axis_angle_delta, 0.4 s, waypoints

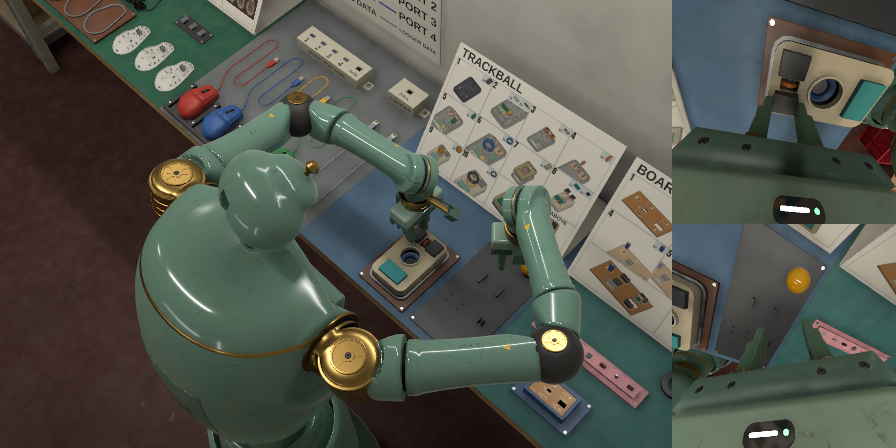R 518 -239 117, 1 -1 -100, 66 -75 1, 48. L 459 -18 58, -1 0 -100, -100 -2 1, 31. Base. Camera -178 -669 1551, 30 45 -84, 74 -67 -9

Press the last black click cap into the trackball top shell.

right position: 0.0 0.0 -0.1
left position: 0.0 0.0 -0.6; rotation: 0.29 -0.96 0.00 0.7; gripper: 0.0
base: 0.0 0.0 0.0
